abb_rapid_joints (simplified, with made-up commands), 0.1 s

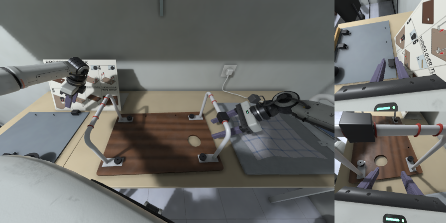R joints 87 34 -102 73 -47 59 -76, 530 -58 72, -10 66 -74, 99 15 0, 80. L joints 99 73 -113 71 -118 91 112, 387 716 96, -24 56 -79, 93 38 0, 34. Torso joints 270. Base. Head 22 45. Camera 146 31 502, 66 27 -70, 38 -93 0
T_ROB_R: MoveAbsJ [87.0,33.8,-102.1,73.2,-46.6,59.2,-76.0], v10, fine, tool0;
T_ROB_R: g_MoveTo 80.3;
T_ROB_L: MoveAbsJ [99.1,73.5,-112.9,71.4,-118.2,91.4,112.4], v10, fine, tool0;
T_ROB_L: g_MoveTo 34.0;
Set_torso [270.0];
Set_base [0.0,0.0,0.0];
Set_head [22.1,44.6];

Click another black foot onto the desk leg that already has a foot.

T_ROB_R: MoveAbsJ [86.9,33.9,-102.0,73.1,-46.6,59.2,-76.0], v10, fine, tool0;
T_ROB_L: MoveAbsJ [96.7,73.3,-113.1,71.0,-117.9,89.2,114.2], v150, fine, tool0;
Set_base [0.1,0.2,0.0];
Set_head [22.0,44.6];
